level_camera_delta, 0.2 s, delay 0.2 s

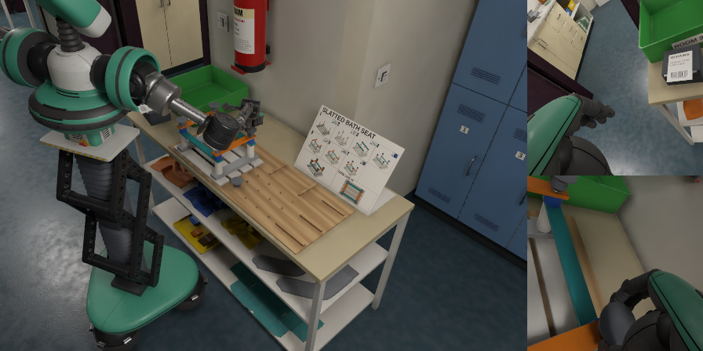R -41 1048 1524, 0 100 -1, 10 1 99, 28, tips 15 25 124, 24 68 124, 6 67 124, -9 41 57, -21 41 53. L -823 889 1699, 0 100 -1, -34 0 -94, 96, tips 15 12 123, 21 -106 124, 4 -106 125, -13 -107 122, -28 -104 102. Base. Camera 1220, 1 65 76, 100 -2 0

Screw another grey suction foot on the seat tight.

R501499501500593499485t502518495i499492498m500494498r499502498l500501498 L500500500 B500500500
